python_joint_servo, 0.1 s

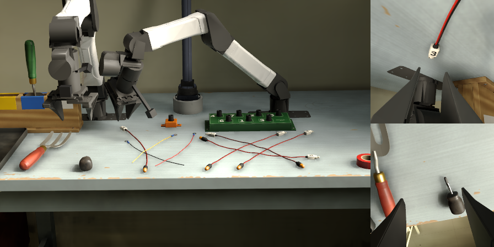R joints 1 26 74 81 90 3, 398 -294 118, -2 0 -100, 5 100 0, 75. L joints 68 50 52 67 56 -73, 194 -194 46, -46 -36 -81, 59 -81 2, 32. Camera 1989 55 655, -94 -3 -33, -2 100 -2
right.servo_j([0.011, 0.448, 1.290, 1.420, 1.573, 0.058])
right.gripper.move(0.075)
left.servo_j([1.188, 0.873, 0.908, 1.162, 0.978, -1.267])
left.gripper.move(0.032)

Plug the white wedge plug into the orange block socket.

left.servo_j([1.188, 0.877, 0.901, 1.164, 0.977, -1.267])
